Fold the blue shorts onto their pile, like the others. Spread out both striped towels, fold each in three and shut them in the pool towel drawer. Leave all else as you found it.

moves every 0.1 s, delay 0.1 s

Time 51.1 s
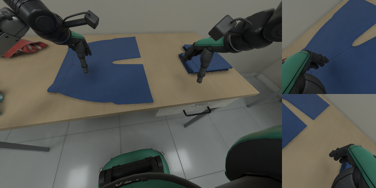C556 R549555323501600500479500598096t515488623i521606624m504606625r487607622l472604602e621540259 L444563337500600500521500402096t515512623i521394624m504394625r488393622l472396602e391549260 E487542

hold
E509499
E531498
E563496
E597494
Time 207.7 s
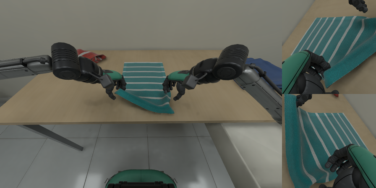C549 R531573320500600500445500583035t515522624i521572625m504572625r487573622l473575609e608562259 L472573321500600499444499417034t514478624i521427625m504429625r488428622l473425609e381522264 E500535

Lm500501500
hold
Li500501500
Li500501500
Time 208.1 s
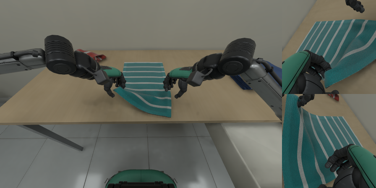C549 R531571320500600500443500582035t515522624i521572625m504572625r487573622l473575609e608562259 L472571321500600500442500419034t514478624i521427625m504429625r488428622l473425609e380521264 E500535

hold
Lm500499500
hold
R500499500
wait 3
Lm500499500
L500500500
L498502498
L496506496
L495509494500501500500
L494511493499501501500
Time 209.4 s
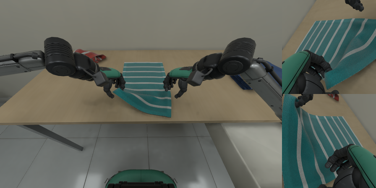C549 R531571320500600500443500582035t515522624i521572625m504572625r487573622l473575609e608562259 L471573320500600500442500419035t514478624i521428625m504428625r488428622l473425609e380522263 E500535

L493513492499501501500m501499501
L492514491499502501500
L492515490498502501500i499501500
L492515490
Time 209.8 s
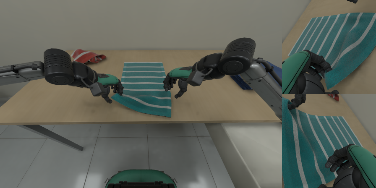C549 R531571320500600500443500582035t515522624i521572625m504572625r487573622l473575609e608562259 L468579316498600498440498420035t514478624i521428626m504428626r488428622l473425609e377525259 E500535

L492514491499501501500
L492512492499501501500
L494510493
L496508494499501500500i500502499m500500499
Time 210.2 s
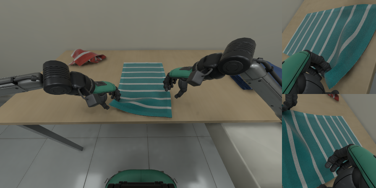C549 R531571320500600500443500582035t515522624i521572625m504572625r487573622l473575609e608562259 L465584313497600497439496421035t514478624i521427626m504428626r488428622l473425609e376527256 E500535

L497504497
hold
L500500500
Lm499499501
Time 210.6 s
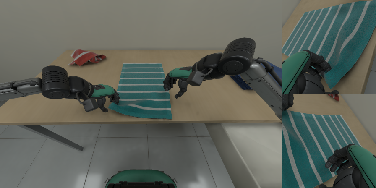C549 R531571320500600500443500582035t515522624i521572625m504572625r487573622l473575609e608562259 L464586311497600496438495422034t514478624i521428625m504428625r488428622l473425609e375528254 E500535

hold
Lt501501500i500499501m500500501
Lt500506501i499493502m501506497r500502499
Lt500517502i497481502m501521482r501517490l501508498
Lt500527500i495476500m502526466r502531470l505528486
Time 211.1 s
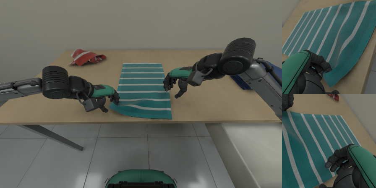C549 R531571320500600500443500582035t515522624i521572625m504572625r487573622l473575609e608562259 L464586311497600496438495422037t515479625i521426626m504429625r488428621l473425609e375528254 E500535

Lt500527497i495476497m502519459r502526457l506535467
Li497484496m502509472r502513458l504524456
Lt500509498m500502484l501508467
Li500497499m500500493r500500491
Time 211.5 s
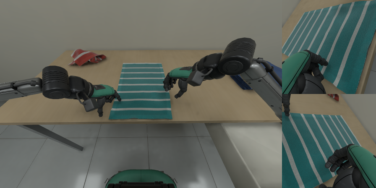C549 R531571320500600500443500582035t515522624i521572625m504572625r487573622l473575609e608562259 L464586311497600496438495422067t515509624i515397625m506456582r490460577l479462576e375528254 E500535

Lr500500497l500499496
hold
Ll500499499
R500500499 L500500499t501492501i500504501
R499501497 Li500505502
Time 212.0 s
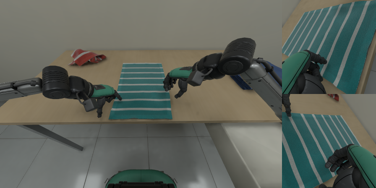C549 R531571320500600500443500582035t515522624i521572625m504572625r487573622l473575609e608562259 L464586311497600496438495422072t515512623i515394624m506456575r490460566l478461560e375528254 E500535

R499502496 L501500498501499500500t500492501i500507501
R499503495 L502499498501498500500i500506501
R499503494 L502500498t500493501i500509501m500500498r500499498l501500498
R498504493501501501500 L502500498501499500500t500497500i500503500m500501500r500499500l501500500
